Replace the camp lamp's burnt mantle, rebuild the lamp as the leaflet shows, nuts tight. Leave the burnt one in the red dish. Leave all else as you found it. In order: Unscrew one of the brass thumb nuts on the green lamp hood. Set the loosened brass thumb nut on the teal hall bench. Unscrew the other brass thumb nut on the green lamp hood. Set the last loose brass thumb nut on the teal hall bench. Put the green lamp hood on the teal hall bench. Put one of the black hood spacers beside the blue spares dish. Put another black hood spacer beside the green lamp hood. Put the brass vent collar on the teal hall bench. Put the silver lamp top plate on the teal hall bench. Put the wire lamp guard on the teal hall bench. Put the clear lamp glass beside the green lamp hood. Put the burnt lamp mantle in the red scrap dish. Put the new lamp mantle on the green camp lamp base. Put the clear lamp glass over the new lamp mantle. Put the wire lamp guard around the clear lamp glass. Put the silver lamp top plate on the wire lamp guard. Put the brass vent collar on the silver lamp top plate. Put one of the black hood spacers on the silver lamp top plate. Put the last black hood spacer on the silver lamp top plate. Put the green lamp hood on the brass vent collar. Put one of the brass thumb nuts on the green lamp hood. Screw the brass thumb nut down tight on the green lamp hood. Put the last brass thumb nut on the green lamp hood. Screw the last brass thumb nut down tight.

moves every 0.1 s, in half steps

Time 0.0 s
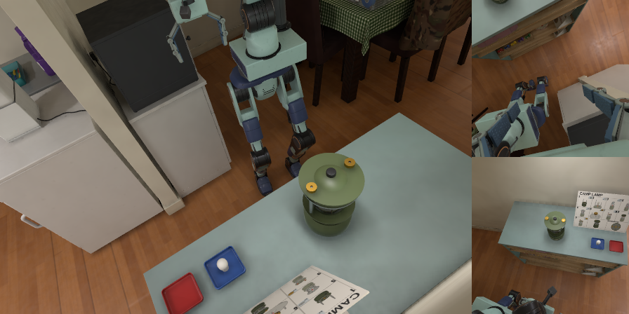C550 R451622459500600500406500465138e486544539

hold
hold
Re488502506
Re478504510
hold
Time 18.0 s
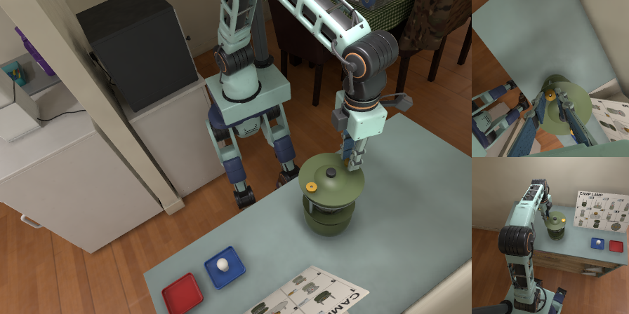C550 R543649359500600500532500405024e495554429

R502502500500380502500
R502502500500378502500
R500502500502378502500
R500502500502380502500
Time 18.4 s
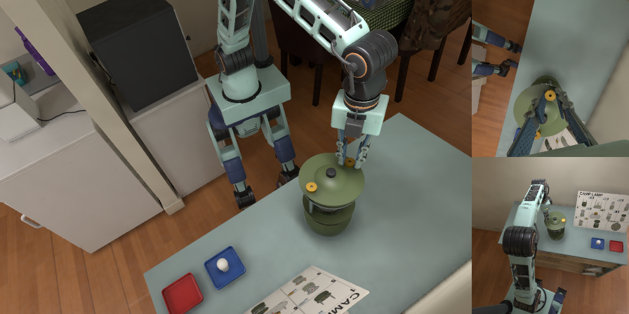C550 R543649359500600499590500457024e492554428

R500502500502390502512
R500502500500432502500
R500500500500474500500
hold
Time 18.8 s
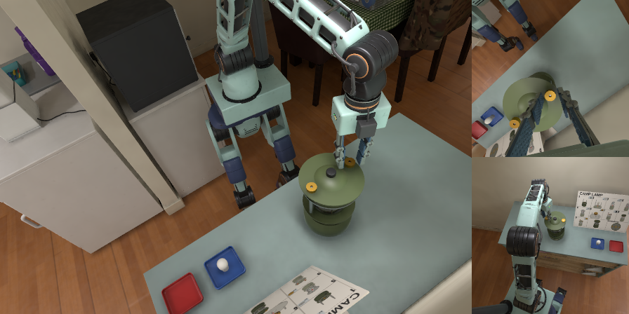C550 R543650359500600500600500509036e491554426

R500500500500508500500
R500500500500550500500
R500500500500596500500
R502500500500616498500
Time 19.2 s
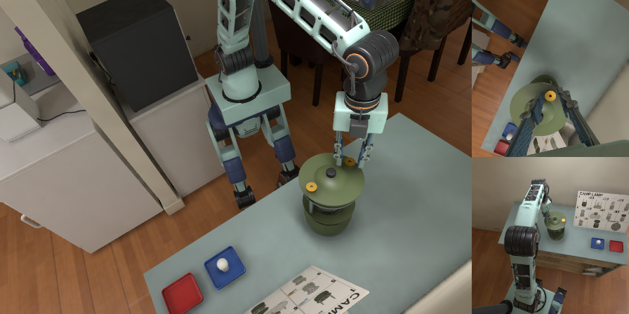C550 R543650359500600500593500462036e492554427

R500500500498620498500
R500500500498620498500
R500500500500618498500
R500500500500618498500
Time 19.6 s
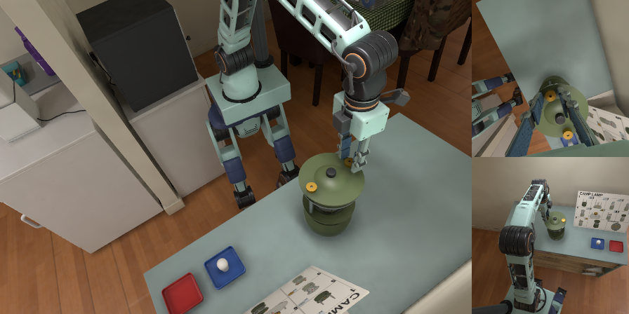C550 R543650359500600500528500404036e495554429

R500500498500620500500
R500500500500620500500e522500512
R500500500500618498500
R500500500498618498500
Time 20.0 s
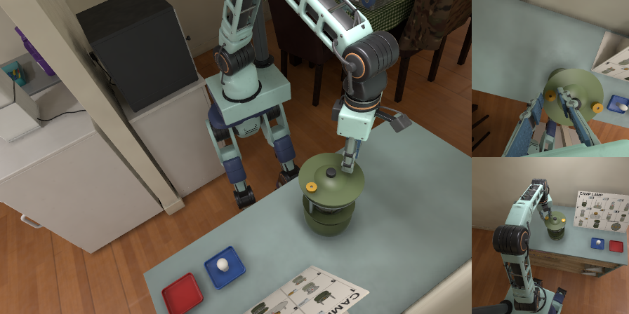C550 R543650359500600500443500418036e499554431

R500500500498618500500
R502500500500620498500
R502500500500620498500
R498500500500620498500
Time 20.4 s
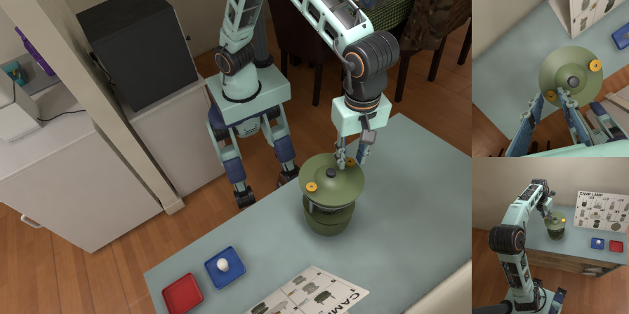C550 R543650359500600500400500493036e502554433

R498502500500618500500
R500502500500620500500
R500500500498620498500
R500498500498618498500e522504516
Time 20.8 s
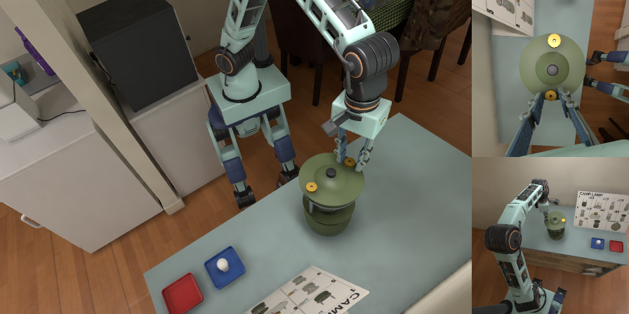C550 R543650359500600499433500574036e505555435

R500498500500620498500
R502500500500620498500
R500500500500620500500
R498500500500618500500
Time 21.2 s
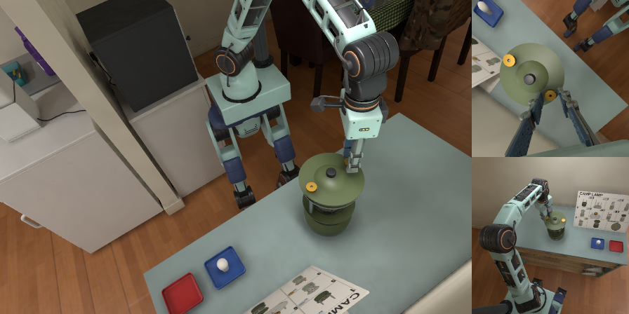C550 R543649359500600500505500600036e510556438

R500500500500610500500
R500500500500568500500
R500500500498526500500
hold
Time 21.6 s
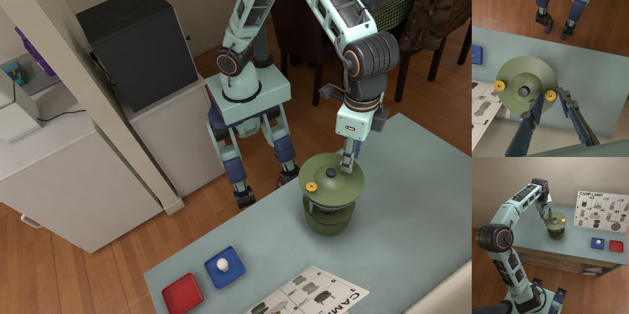C550 R543650359500600499556501583036e513557439

hold
R500500500500498500483
hold
hold
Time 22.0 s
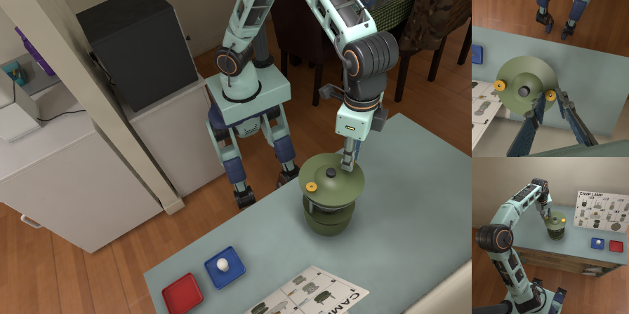C550 R543650359500600499555501584025e513557439

hold
R500500500
hold
R500500500500492500492
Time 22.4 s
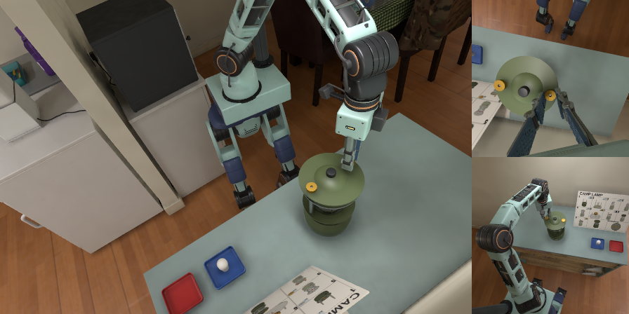C550 R543650359500600499554501584024e513557439

R500502500500450500500
R500502500502406502500
R500502500502384502500
R500504500500382500500
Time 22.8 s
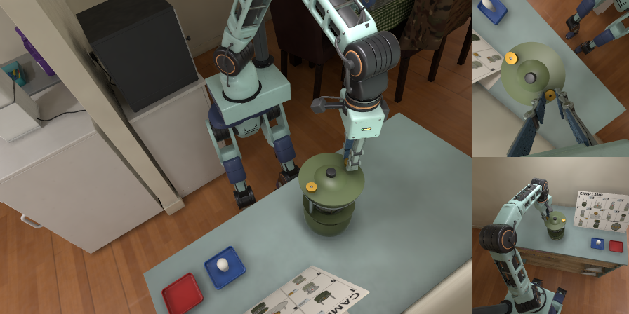C550 R543650359499600500488500599024e510556438

R500504500500382500500
R500504500502380502500
R500504498502380502500
R500504498502380500500
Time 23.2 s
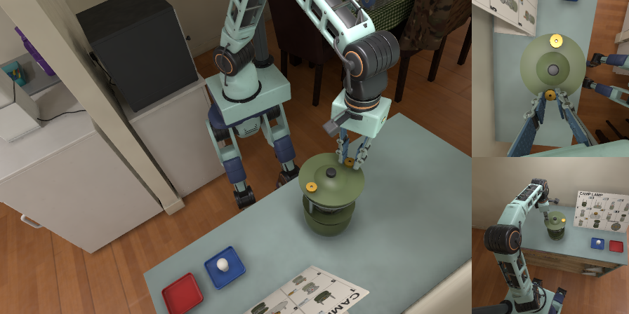C550 R543650359500600500415500553024e505555435

R500504498500380500500
R500504498500382502500
R502504498500382502500
R502504498502380502500
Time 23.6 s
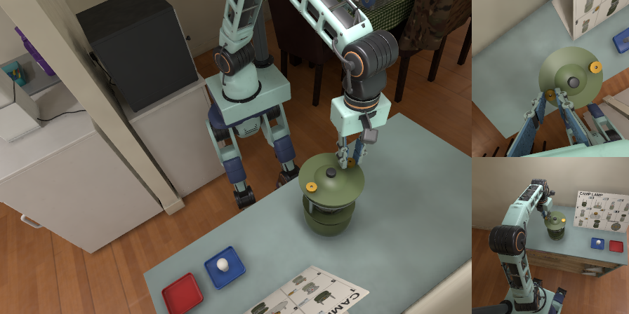C550 R543650359500600499406500467024e501554433

R502504498502380502500e492500492
R500502500500380502500
R500502500500380502500
R500502500500380502500
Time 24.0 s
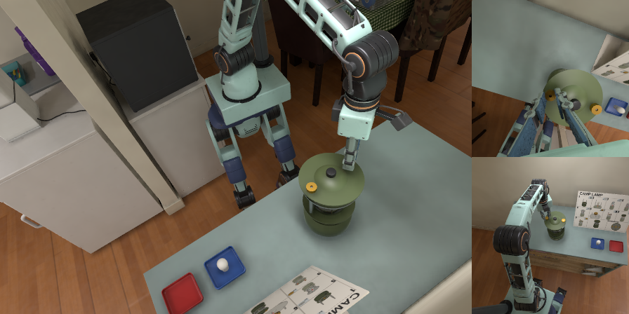C550 R543650359500600500467500406023e498554431

R500502500500380502500
R500502500502380502500
R500502500502380502500
R500502500500380502500
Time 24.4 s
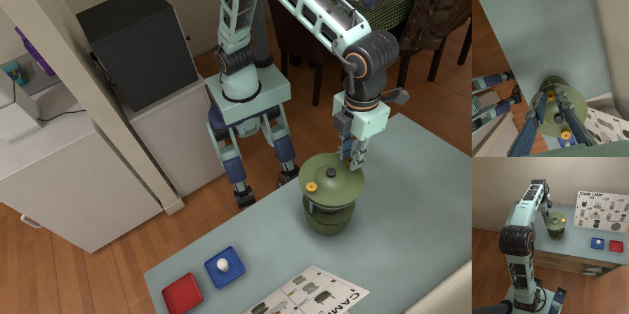C550 R543650359500600500553500415023e495554429

R500502500500380502500
R500502500502380502500
R500502500502380502500
R500502500502390502514
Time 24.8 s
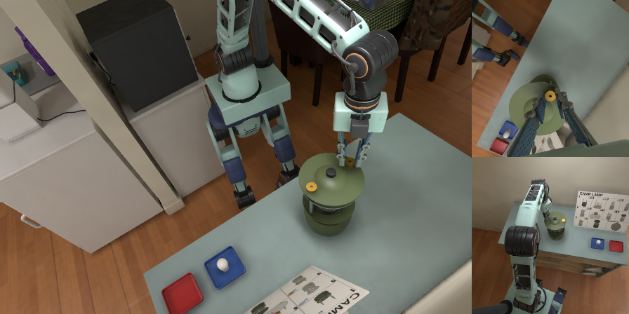C550 R543649359500600500599500488023e491554427

R500500500500430502500
R502500500500474500500
hold
R500500500500508500500
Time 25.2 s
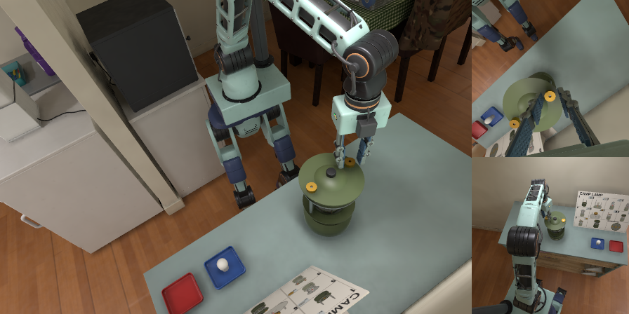C550 R543650360500600500600500508037e490554426

R500500500500550500500
R500500500500596498500
R500500500500616498500
R500500500500620498500
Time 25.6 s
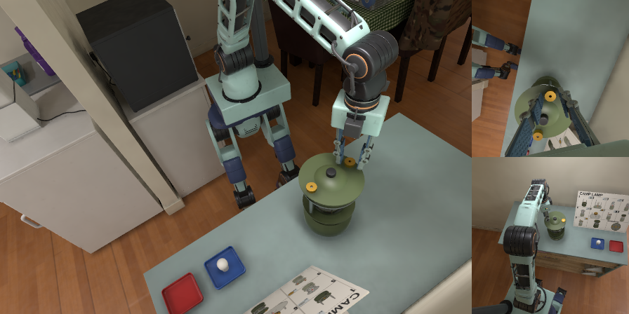C550 R543650360500600500582500443037e492554427

R500500500498620498500
R500500500498620500500e522500514
R500500500500620498500
R502500498500618498500
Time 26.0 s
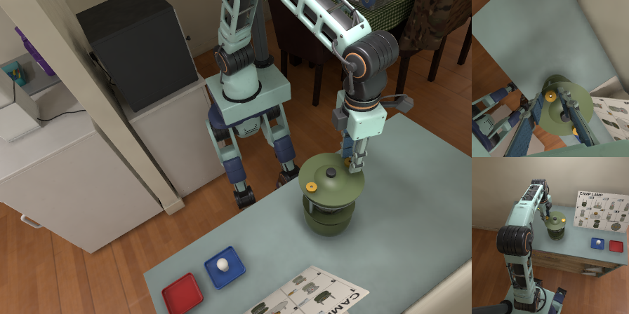C550 R543650360500600500517500401037e496554430

R498500498500618500500
R500500500500618500500
R500500500498620498500
R500500500498620498500
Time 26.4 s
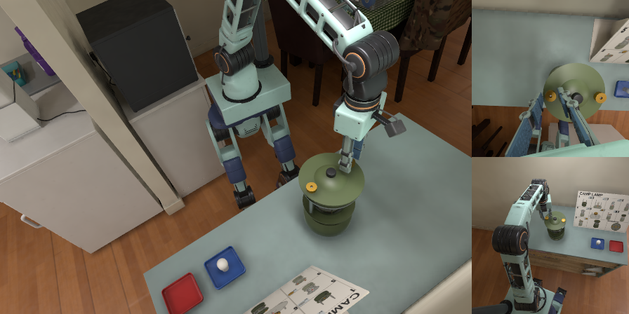C550 R543650359500600500434500425037e499554432

R500500500500618498500
R500500500500620498500
R500500500500622498500
R500500502500620498500e524504512
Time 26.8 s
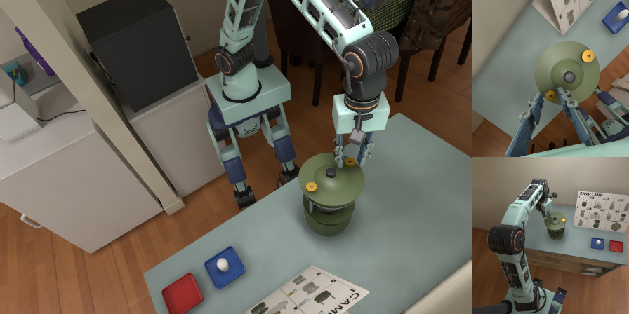C550 R543650359500600500401500516037e502554434

R500500500500620500500
R500500500500620500500
R500500500500620498500
R500500500498618498500
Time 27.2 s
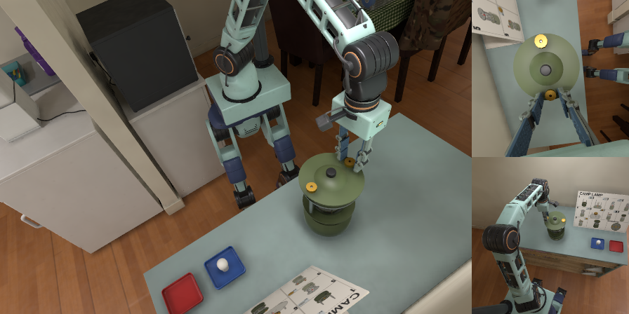C550 R543650359500600500451500587037e507555436

R500500500498620500500
R500500500500620500500
R500500500500620498500
R500500500500610498500
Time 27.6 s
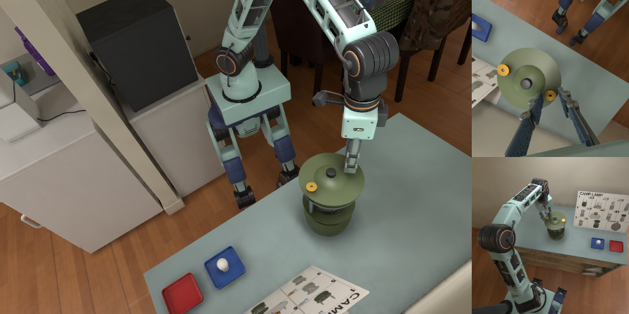C550 R543649359500600500537500593037e511557438

R500500502500570500500
R500500500500524500500
R500500498500504500500
R498500500
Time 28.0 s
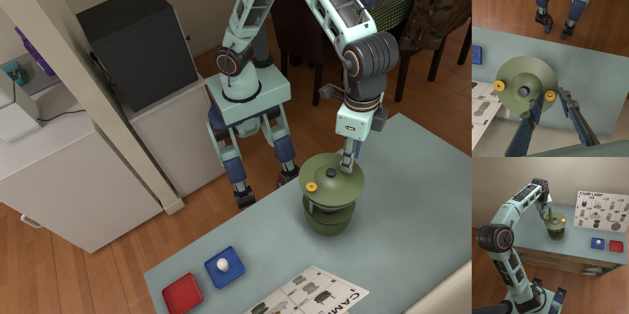C550 R543649359500600500555500583037e513557439

R500500500500500500482
R500500500
hold
hold
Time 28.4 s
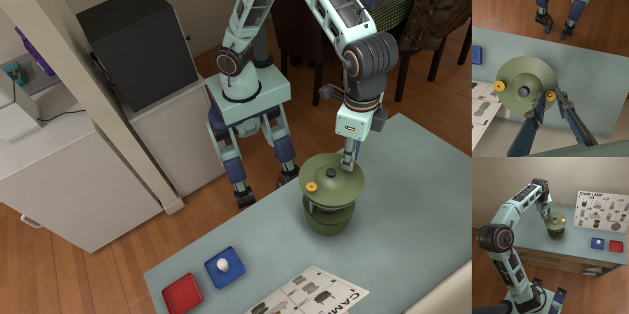C550 R543650359500600500555500583025e513557439

hold
hold
R500500500500490500491
R500502500500450502500
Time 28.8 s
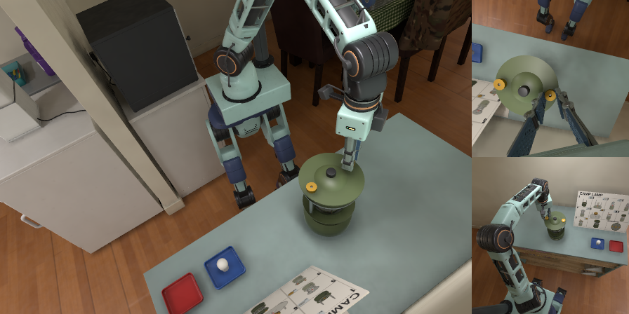C550 R543650359500600500553500585025e513557439

R500502500500406502500
R500502500500384500500
R500504500500382500500
R500504500500380502500
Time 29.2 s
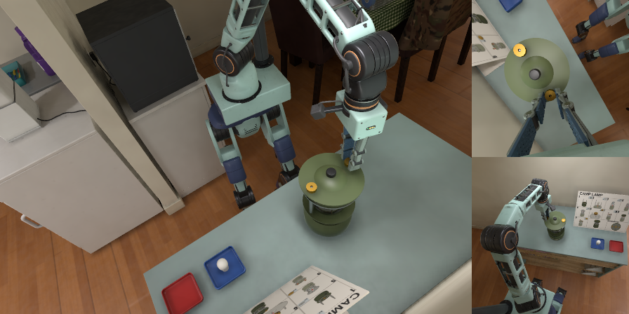C550 R543650359500600500478500598024e508556437

R500504498500380502500
R500504498502380502500
R500504498502380502500
R500504498502380502500
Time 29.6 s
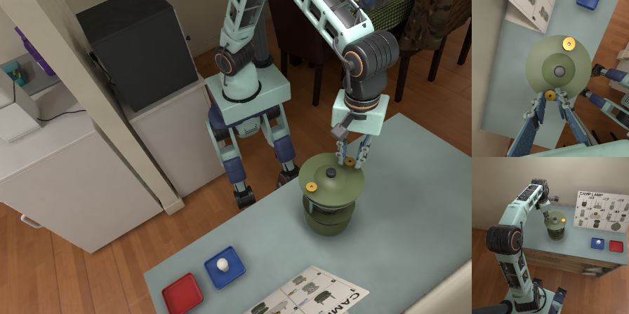C550 R543650359500600500406500533024e504555435

R500504498502382502500e490500492
R500504498500380502500
R500504498500380502500
R502504498500382502500
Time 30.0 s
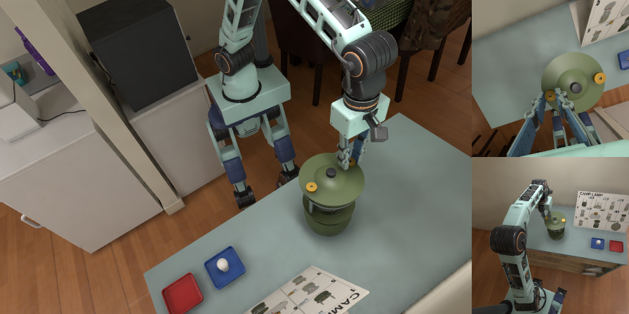C550 R543649359500600500410500456024e501554433

R502504498500380502500
R502504498500378502500
R502504498500380502500
R502504500500382502500
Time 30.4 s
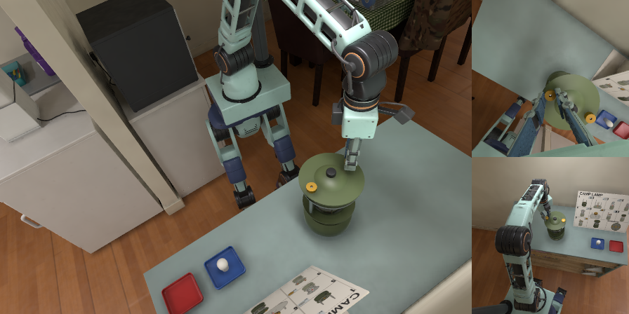C550 R543649359500600500489500401024e497554431

R502504500500382502500
R502504500500380502500
R502502500502380502500
R502502500502380502500
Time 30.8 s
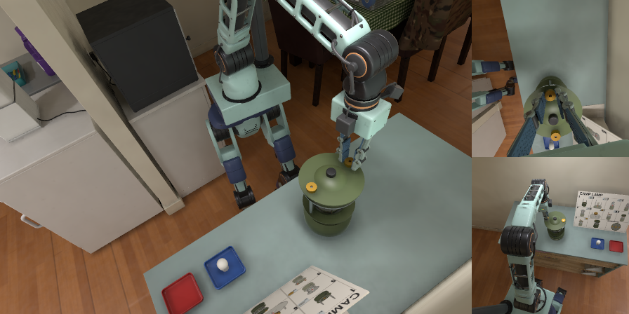C550 R543649359500600500571500429024e494554428

R502502500502382502500
R500502500502380502500
R500502500502388502512
R500502500500430500500
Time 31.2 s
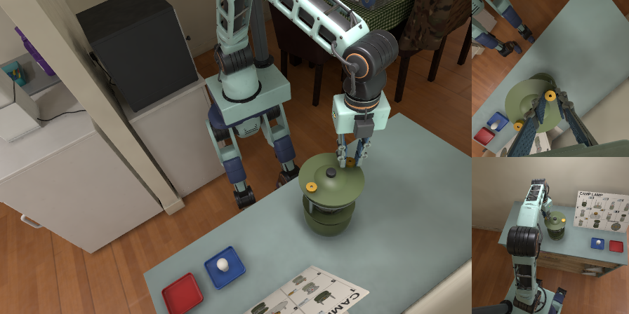C550 R543649359500600500600500504026e490554426

R500502502500476500500
hold
R502500500500508500500
R500500498500550500500
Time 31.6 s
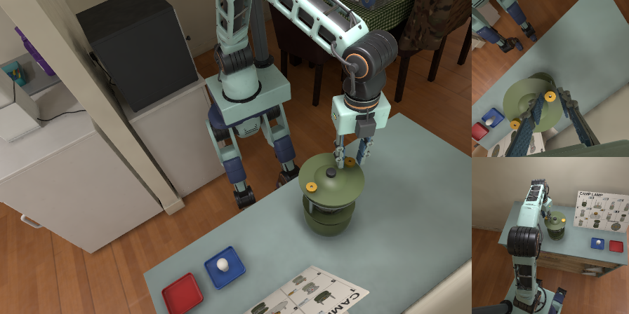C550 R543650360500600500600500502037e490554426

R500500498500596500500e520498512
R500500500500616498500
R502500500498620498500
R498500500498622498500
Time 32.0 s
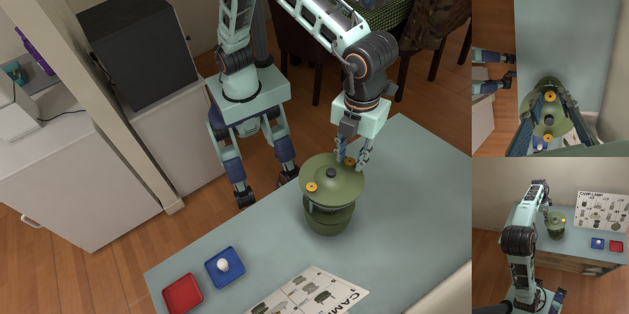C550 R543650359500600499567500426036e494554428

R500500500500618498500
R500500500500618498500
R502500500500618500500
R500500500500618500500
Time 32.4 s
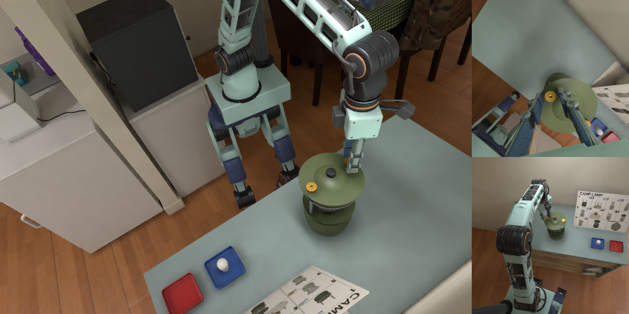C550 R543650359500600500484500401036e497554430

R500500500500620498500
R500500500498620498500
R500500500498620498500
R500500500500620498500
